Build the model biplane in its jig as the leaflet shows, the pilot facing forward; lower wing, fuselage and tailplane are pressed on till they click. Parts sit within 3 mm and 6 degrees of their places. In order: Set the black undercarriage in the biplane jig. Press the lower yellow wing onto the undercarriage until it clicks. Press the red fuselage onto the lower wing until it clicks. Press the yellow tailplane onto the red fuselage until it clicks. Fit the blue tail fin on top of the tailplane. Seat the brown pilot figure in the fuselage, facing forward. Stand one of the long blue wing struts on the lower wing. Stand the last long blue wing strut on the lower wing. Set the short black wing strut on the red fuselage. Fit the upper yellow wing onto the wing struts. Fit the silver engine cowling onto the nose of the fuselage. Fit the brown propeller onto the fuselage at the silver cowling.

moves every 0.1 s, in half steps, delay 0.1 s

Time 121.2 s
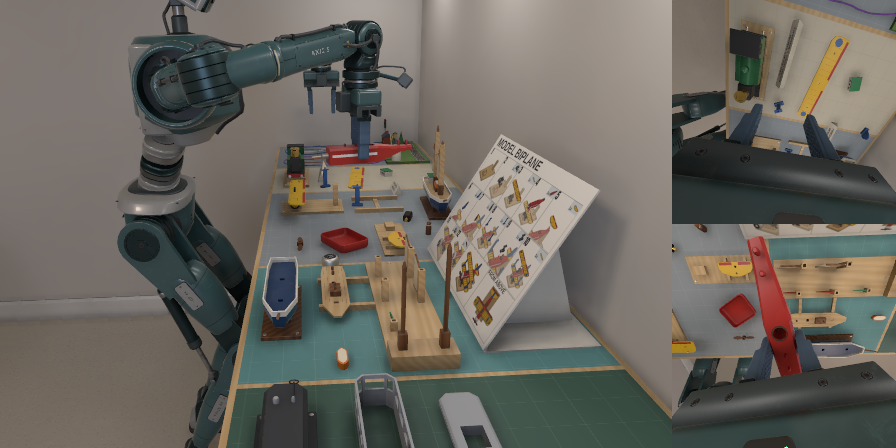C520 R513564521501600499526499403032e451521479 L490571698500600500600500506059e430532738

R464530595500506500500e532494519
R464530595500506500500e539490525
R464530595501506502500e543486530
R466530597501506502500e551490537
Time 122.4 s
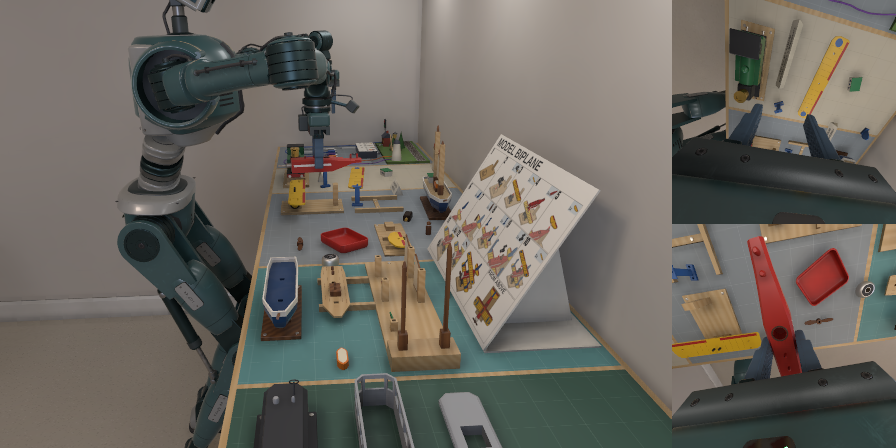C520 R490585584500600499514499401032e483519510 L490571699500600500600500506059e430533738

R469536594502506499500
R469536594500506500500
R467538593
R468540590502504499500
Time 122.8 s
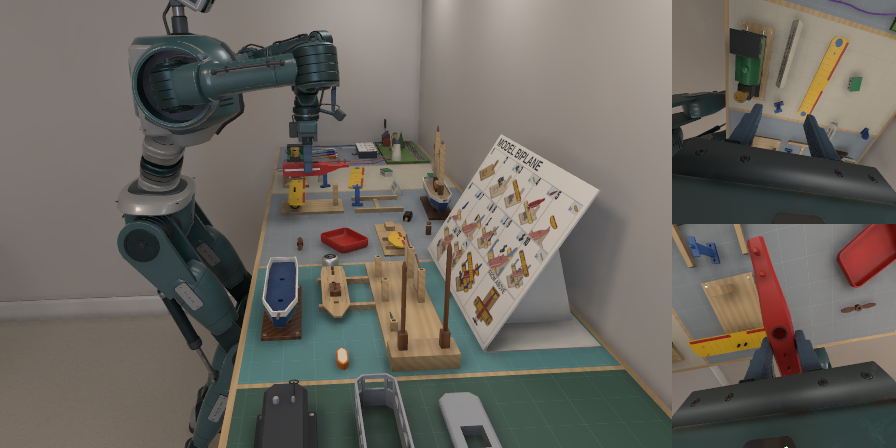C520 R482593605500600499509499400032e492522532 L490571698500600500600500506059e430533738

R472540579502506499500
R477540565
R486532544501502502500
R493524523e500510523
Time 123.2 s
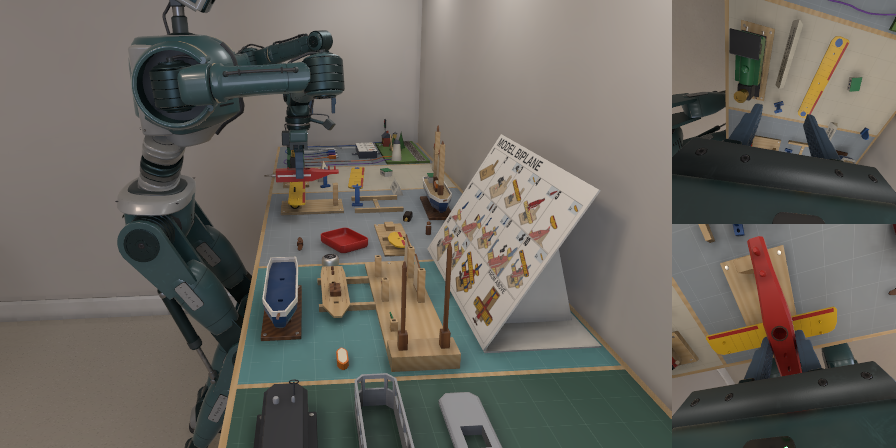C520 R476602623500600499506499400032e495529551 L490571699500600500600500506059e430533738

R496512508
R498504501
hold
hold
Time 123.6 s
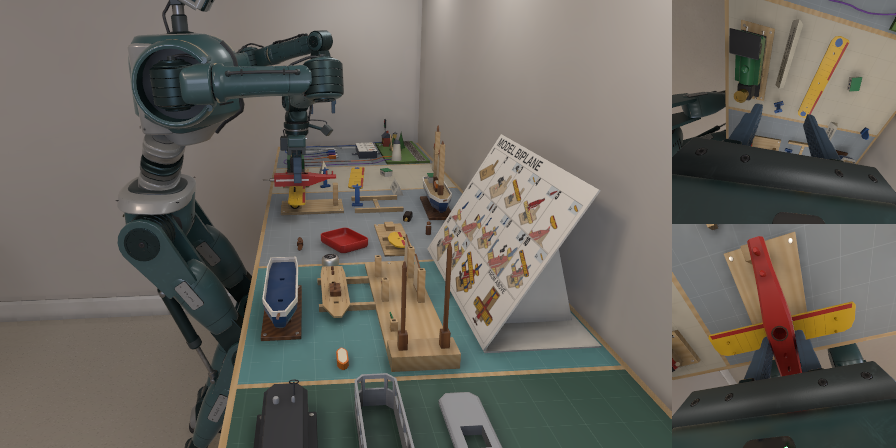C520 R475606626500600500506500400032e495531555 L490571698500600500600500506059e430532738

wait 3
R505502504502500499500
R510504507503500498500
R512506509
R510504507502500499500
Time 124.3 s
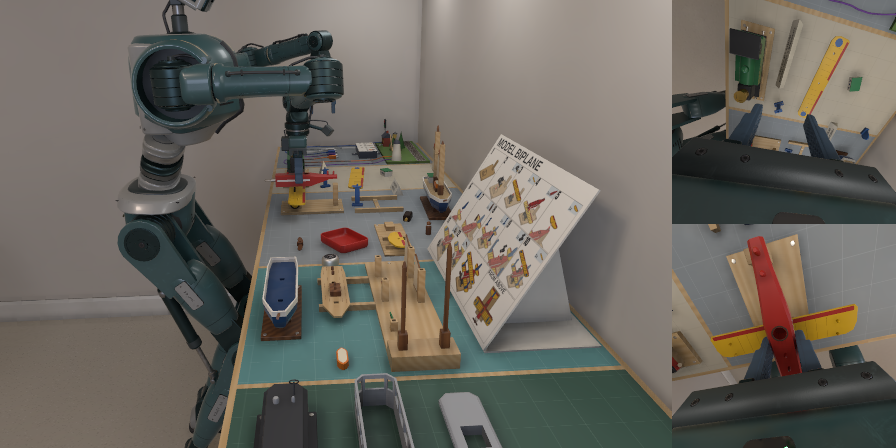C520 R476606627501600501506501400032e495531555 L490571699500600500600500506059e430532738

R505502504
R501500502
hold
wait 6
R498502501502498499500
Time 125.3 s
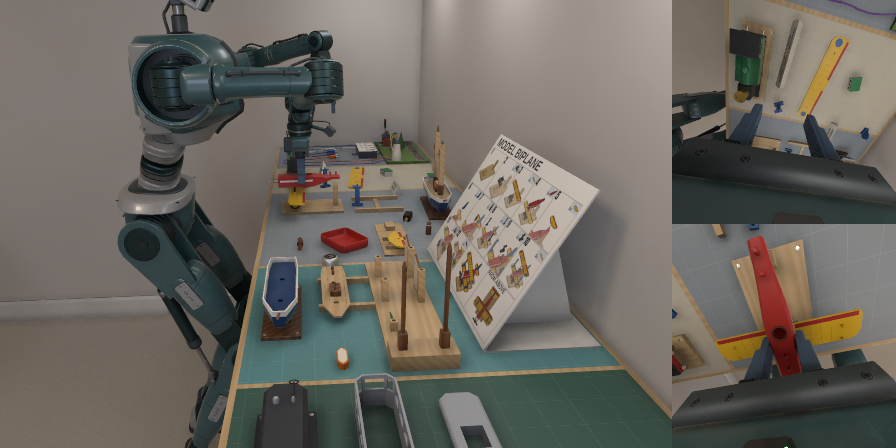C520 R477607628501600502506502400032e495531555 L490571699500600500600500506059e430532738

R498508501
R500510500500500500500
R500508500
R500508500
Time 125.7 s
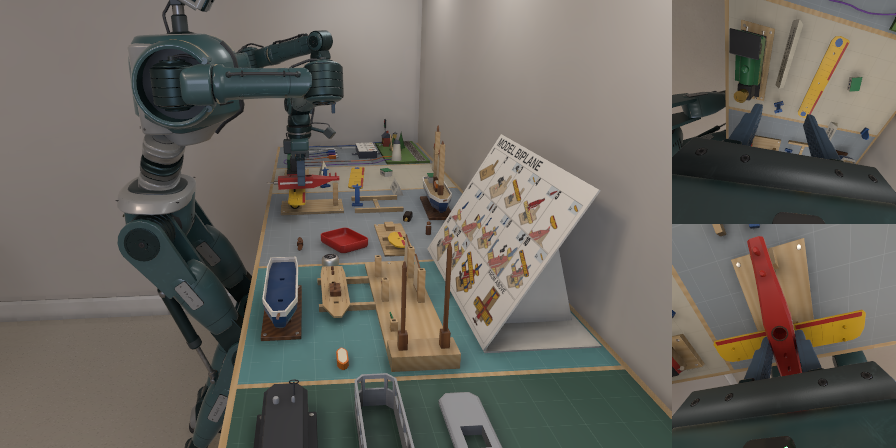C520 R477608628502600502507502400032e494532555 L490571698500600500600500506059e430532738

R500508500
R500506500
R500506500
R500506500
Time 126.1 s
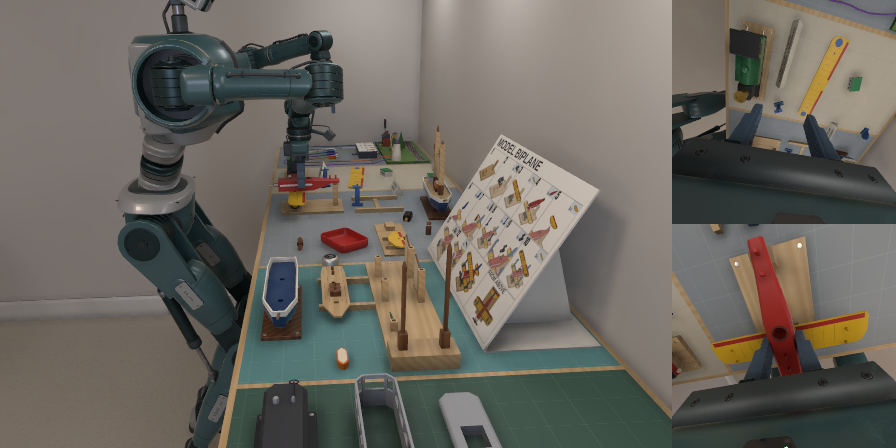C520 R477610628502600502507502400032e494533556 L490571698500600500600500506059e430532738

R500504500
R500506500
R500508500
R500500500
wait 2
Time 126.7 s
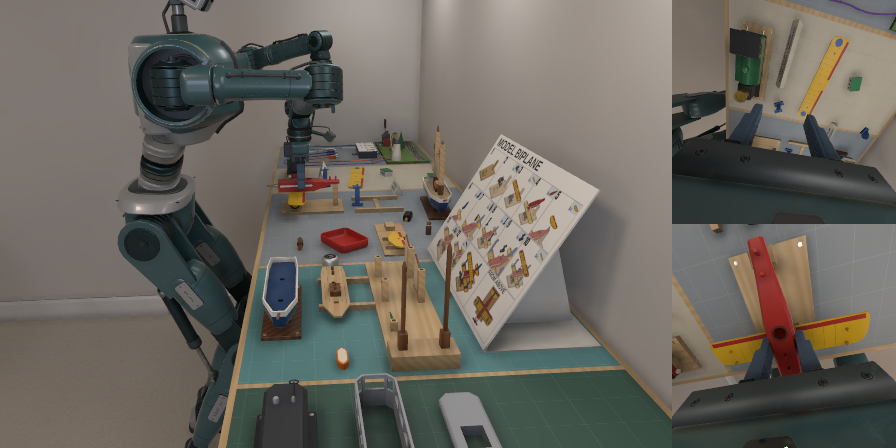C520 R477610628501600502507502400032e494534556 L490571698500600500600500506059e430532738

hold
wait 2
R500500500500500500510
R500500500500500500507
hold
